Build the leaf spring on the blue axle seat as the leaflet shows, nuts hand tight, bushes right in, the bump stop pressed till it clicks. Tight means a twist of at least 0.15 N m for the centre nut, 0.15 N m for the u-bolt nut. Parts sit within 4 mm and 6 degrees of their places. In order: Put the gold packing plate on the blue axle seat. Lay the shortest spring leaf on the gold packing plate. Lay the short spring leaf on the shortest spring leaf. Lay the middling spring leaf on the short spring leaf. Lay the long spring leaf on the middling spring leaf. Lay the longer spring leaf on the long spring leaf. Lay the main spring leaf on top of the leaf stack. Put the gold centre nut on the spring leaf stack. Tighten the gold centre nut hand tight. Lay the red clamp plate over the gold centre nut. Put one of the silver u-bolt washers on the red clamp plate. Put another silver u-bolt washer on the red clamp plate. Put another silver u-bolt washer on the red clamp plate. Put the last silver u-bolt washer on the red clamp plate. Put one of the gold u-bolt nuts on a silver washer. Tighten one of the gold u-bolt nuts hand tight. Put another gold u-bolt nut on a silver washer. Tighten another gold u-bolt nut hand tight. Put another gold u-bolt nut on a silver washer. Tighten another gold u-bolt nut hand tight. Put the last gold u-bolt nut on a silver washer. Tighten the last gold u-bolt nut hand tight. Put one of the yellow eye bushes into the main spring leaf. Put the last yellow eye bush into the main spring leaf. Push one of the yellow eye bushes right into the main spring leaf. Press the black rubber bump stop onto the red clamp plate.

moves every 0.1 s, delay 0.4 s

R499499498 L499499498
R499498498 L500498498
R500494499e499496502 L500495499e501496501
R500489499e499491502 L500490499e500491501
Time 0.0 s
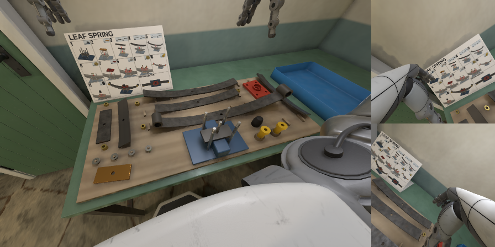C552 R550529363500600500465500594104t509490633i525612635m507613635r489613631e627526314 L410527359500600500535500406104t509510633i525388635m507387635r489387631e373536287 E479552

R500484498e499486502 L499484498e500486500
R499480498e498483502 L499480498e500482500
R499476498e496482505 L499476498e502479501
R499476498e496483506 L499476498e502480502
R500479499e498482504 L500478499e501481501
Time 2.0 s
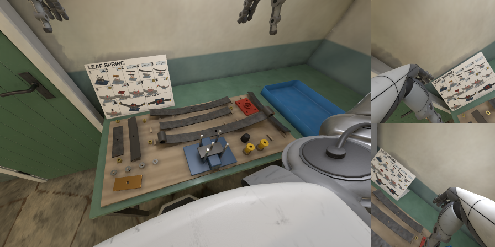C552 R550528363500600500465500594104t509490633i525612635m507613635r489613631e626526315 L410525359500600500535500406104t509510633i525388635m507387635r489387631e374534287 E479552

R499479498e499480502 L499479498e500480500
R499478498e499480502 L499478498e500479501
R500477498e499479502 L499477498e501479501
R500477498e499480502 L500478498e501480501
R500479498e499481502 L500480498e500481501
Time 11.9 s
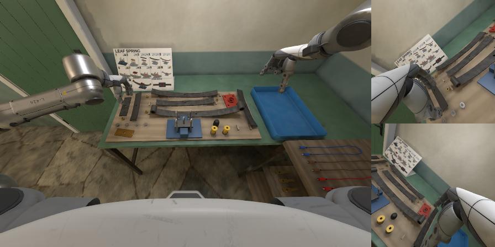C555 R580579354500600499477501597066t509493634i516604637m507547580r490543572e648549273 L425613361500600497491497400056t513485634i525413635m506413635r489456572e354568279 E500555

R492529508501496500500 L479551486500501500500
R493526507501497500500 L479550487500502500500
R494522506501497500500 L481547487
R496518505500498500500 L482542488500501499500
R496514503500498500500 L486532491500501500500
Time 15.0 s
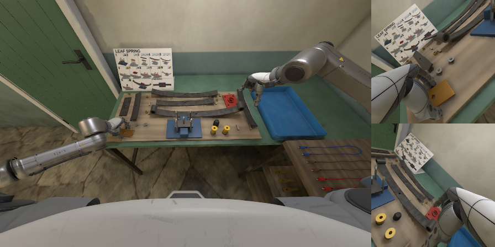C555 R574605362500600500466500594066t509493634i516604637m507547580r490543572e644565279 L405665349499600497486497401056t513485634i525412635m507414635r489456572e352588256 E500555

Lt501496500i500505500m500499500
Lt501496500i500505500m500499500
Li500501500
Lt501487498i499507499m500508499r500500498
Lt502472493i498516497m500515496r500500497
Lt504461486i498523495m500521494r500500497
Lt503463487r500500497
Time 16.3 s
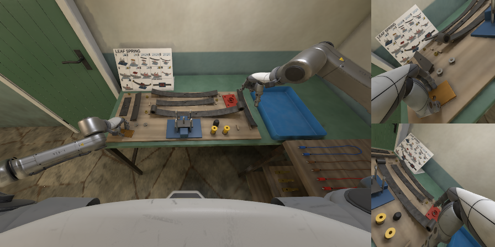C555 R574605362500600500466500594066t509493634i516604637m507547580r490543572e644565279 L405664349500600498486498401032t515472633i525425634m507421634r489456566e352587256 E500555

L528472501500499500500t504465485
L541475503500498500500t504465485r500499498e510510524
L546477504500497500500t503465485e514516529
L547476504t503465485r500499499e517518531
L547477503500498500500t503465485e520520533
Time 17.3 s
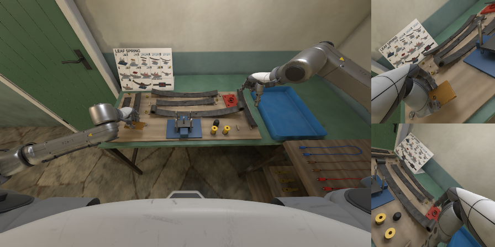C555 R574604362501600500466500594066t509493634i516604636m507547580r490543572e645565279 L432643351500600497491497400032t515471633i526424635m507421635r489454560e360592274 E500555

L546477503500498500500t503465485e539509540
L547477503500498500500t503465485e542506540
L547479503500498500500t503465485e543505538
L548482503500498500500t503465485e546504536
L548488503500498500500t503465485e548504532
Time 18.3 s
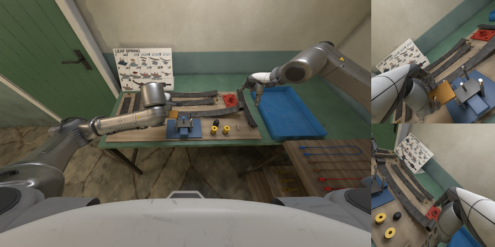C555 R573604362500600500466500594066t509493634i516605636m507547580r490543572e644565279 L481624355500600497499497400032t515471633i526424635m507421635r489454560e402602311 E500555

L506499500t504465485
Lt504465485
Lt504465485
Lt504465485
Lt504465485
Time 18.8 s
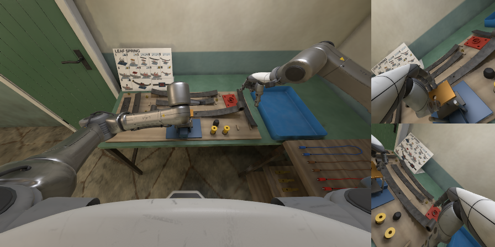C555 R573604361500600500466500594066t509493634i516605636m507547580r490543572e644565279 L498625356500600497502497400032t515471633i526424635m507421635r489454560e415603316 E500555

Lt504465485
Lt504465485
Lt504465485
Lt504465485
Lt504465485
Lt504465485
Lt504465485
L498498498t504465485
Lt504465485
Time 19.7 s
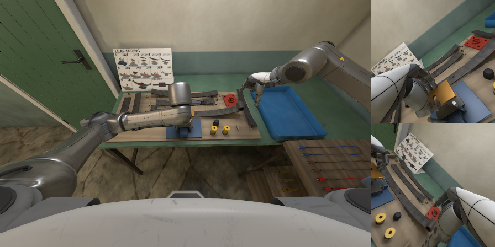C555 R573604362500600500466500594066t509493634i516605636m507547580r490543572e644565279 L498625356501600497502497400032t515471633i526424635m507421635r489454560e415603316 E500555

Lt504465485
Lt504465485
Lt504465485
Lt504465485
L499498499500499501500t504465485
L499499500500498501500t504465485
L499501500500497500500t504465485
L499504499500497500500t504465485
L499511499t504465485
L499518499t504465485
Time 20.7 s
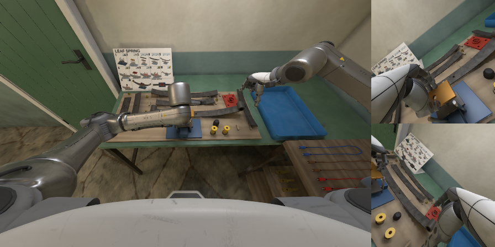C555 R573604362500600500466500594066t509493634i516605636m507547580r490543572e644565279 L497625356500600497503497400032t515471633i526424635m507421635r489454560e415603316 E500555

L498522499t504465485
L498523499t504465485
L499523498t504465485e496507493
L499523498t504465485e497506494
L499521499t504465485e498506494
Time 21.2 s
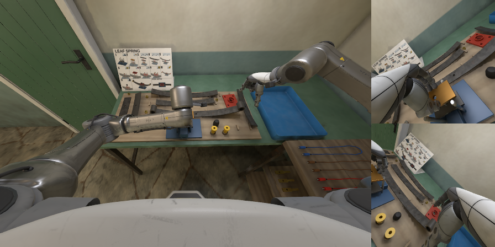C555 R573604362500600500466500594066t509493634i516605636m507547580r490543572e644565279 L497632356500600497506497400032t515471633i526424635m507421635r489454560e415607313 E500555

L499518499t504465485e499506494
L499513498t504465485e499505495
L499509499t504465485e499504497
Lt504465485e500501499
L500500499t504465485
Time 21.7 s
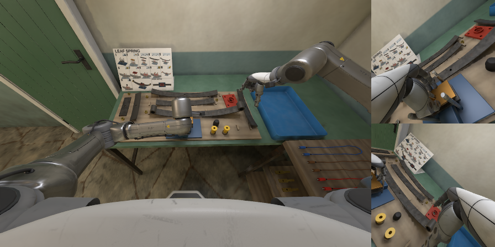C555 R573605362500600500466500594066t509493634i516605636m507547580r490543572e644565279 L497645356500600497506497400032t515471633i526424635m507421635r489454560e414611309 E500555

Lt504465485
Lt504465485
Lt504465485
Lt504465485
Lt504465485
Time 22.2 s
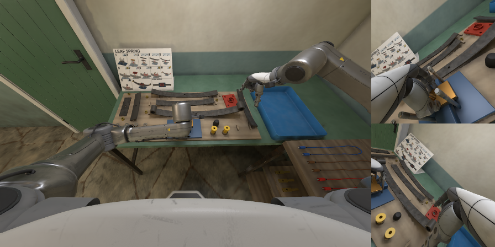C555 R573605362500600500466500594066t509493634i516605636m507547580r490543572e644565279 L497649357500600497506497400032t515471633i526424635m507421635r489454560e414612309 E500555

Lt504465485
L499498499500500500500t504465485
Lt504465485
Lt504465485
Lt504465485
L499499499t503466486
Lt502473491i498512497m499514495r500500502
Lt499493498i499500500m499503499r500501506
Lt498511500i500490500m499493500r500501508
Lt497516501i500487501m500490501r500503508
Lt497518501i500486501m500490501r500501505
Lt499508500i500495500m500496500
Lr500500503
Li500502500
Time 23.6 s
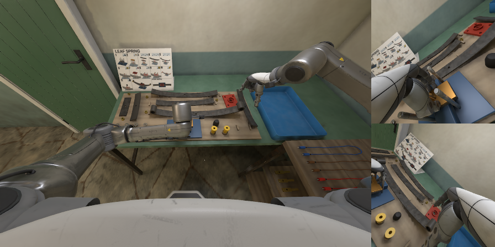C555 R573605362500600500466500594067t509493634i516605636m507547580r490543572e644565279 L497648357500600497506497400040t515475633i525419635m507418635r489455567e414612309 E500555

L499493499
L499484499
L499475499500500499500
L498469499
L498466499e502487512
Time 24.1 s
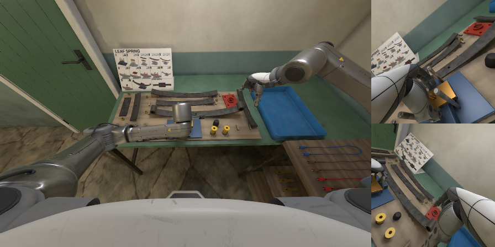C555 R573605362500600500466500594067t509493634i516605636m507547580r490543572e644565279 L497648356500600497506497400059t512487634i525412635m507412635r489457572e414612309 E500555

L499466499i500499500r500500499e504485513
L500466499e506485513
L499466499
L487476504500495500500
L473490511500489500500
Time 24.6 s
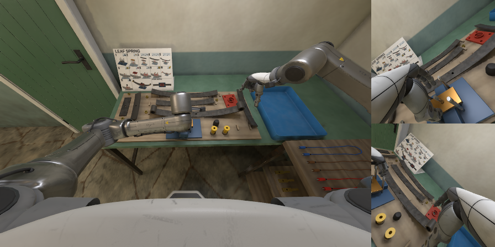C555 R573605362500600500466500594067t509493634i516605636m507547580r490543572e644565279 L497632356501600498506497400059t512487634i525412635m507412635r489457572e415606313 E500555

L461503517500484500500
L454512520500482501500
L452517520500481501500e479503489
L453517520500480500500e480502490
L453516520500480500500e483502490
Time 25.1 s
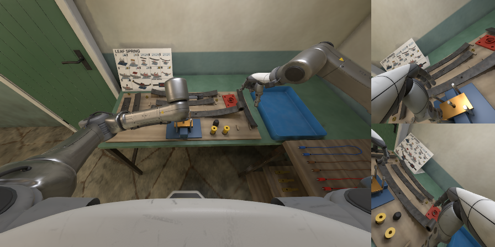C555 R573605362500600500466500594067t509493634i516605636m507547580r490543572e644565279 L488624361501600498520497402059t512487634i525411635m507412635r489457572e412604314 E500555

L453516520500481501500e485503490
L452517520501481501500e487502491
L452517520501481501500e489502493
L452517520501480501500e492501494
L453516520501480500500e494500496
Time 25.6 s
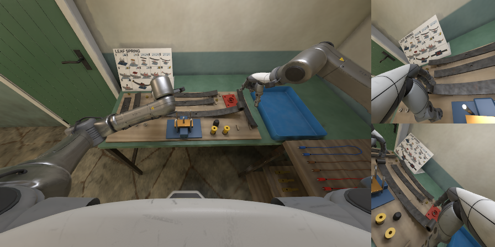C555 R573605362500600500466500594067t509493634i516606636m507547580r490543572e644565279 L464633372502600497552496415059t512487634i525411635m507412635r489457572e402606308 E500555

L453516520501481500500
L453517520500481501500
L453516520500480501500
L453516521501480501500
L453516521501481501500e503494507
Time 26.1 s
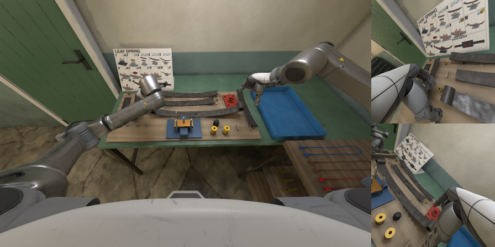C555 R574605362500600500466500594067t509493634i516606636m507547580r490543572e644565278 L439642383503600498579497438059t512487634i525411635m507412635r489457572e397606305 E500555

L454517520501481501500e506492510
L454516520501481500500e510491513
L454516520501481500500e515490516
L456515519501482501500e519488519
L459513518501483501500e523485522
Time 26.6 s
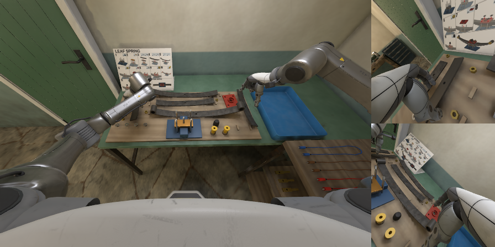C555 R574605362500600500466500594067t509493634i516606636m507547580r490543572e644565278 L415651394502600498595497470059t512487634i525411635m507412635r489457572e398604307 E500555

L468510515501486501500
L477507510501490501500
L488503505502495501500
hold
L500499499501500501500
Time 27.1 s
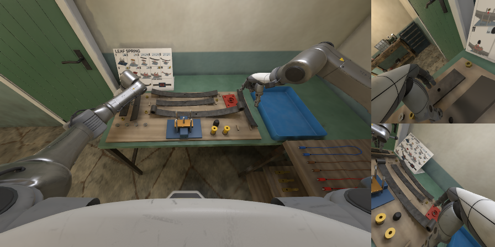C555 R574605361500600500466500594067t509493634i516606636m507547580r490543572e644565278 L393659404503600498600497501059t512487634i525411635m507412635r489457572e407598316 E500555

hold
L500499499
hold
hold
hold
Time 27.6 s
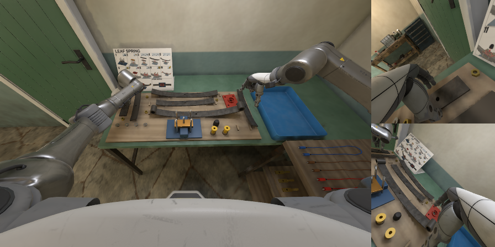C555 R574605361500600500466500594067t509493634i516606636m507547580r490543572e645565278 L390660406502600500600498506059t512487634i525411635m507412635r489457572e410596319 E500555

hold
hold
L500499497
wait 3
L500504498
L500509497
L500512497
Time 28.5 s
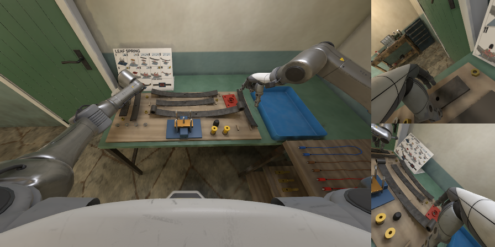C555 R574605361500600500466500594067t509493634i516606636m507547580r490543572e644565278 L390660406502600500600498506059t512487634i525411635m507412635r489457572e410596318 E500555

L500510498501500500500
L499505498
hold
hold
Lt500498500i500502500m500501500
